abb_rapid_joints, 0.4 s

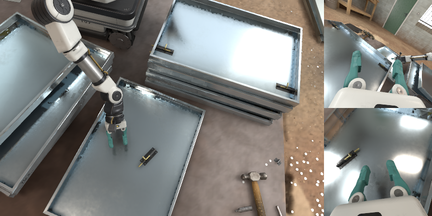R joints 95 89 37 82 18 -33 113, 287 -678 72, 27 -67 -69, -88 -46 11, 38. L joints -54 47 -36 130 -37 -94 -143, 418 -82 345, 40 -91 -7, -89 -41 20, 72. Torso joints 17. Camera 417 -914 941, 1 44 -90, 97 20 10
T_ROB_R: MoveAbsJ [94.8,88.8,37.2,81.9,18.0,-33.1,112.6], vmax, fine, tool0;
T_ROB_R: g_MoveTo 38.0;
T_ROB_L: MoveAbsJ [-53.8,46.9,-36.3,129.9,-36.8,-94.5,-142.9], vmax, fine, tool0;
T_ROB_L: g_MoveTo 72.0;
Set_torso [16.8];

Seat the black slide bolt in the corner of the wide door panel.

T_ROB_R: MoveAbsJ [92.4,96.0,42.4,66.1,5.2,-12.1,109.8], vmax, fine, tool0;
